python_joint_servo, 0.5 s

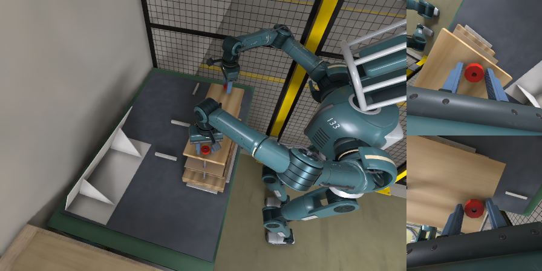R joints 109 41 -93 89 -76 100 -152, 493 -208 272, 0 0 -100, 34 -94 -1, 42. L joints 123 21 -122 70 -55 85 143, 547 153 273, 0 1 -100, 97 26 0, 42. Torso joints 367. Base. Camera 500 631 985, 7 -60 -79, -99 -13 1
right.servo_j([1.902, 0.713, -1.616, 1.545, -1.318, 1.746, -2.645])
right.gripper.move(0.042)
left.servo_j([2.153, 0.370, -2.134, 1.228, -0.959, 1.486, 2.503])
left.gripper.move(0.042)
torso.move(0.367)
base.move(0.000, 0.000, 0.000)

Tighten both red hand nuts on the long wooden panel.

right.servo_j([1.899, 0.711, -1.609, 1.545, -1.325, 1.751, -2.840])
left.servo_j([2.170, 0.358, -2.168, 1.224, -0.928, 1.472, 2.769])
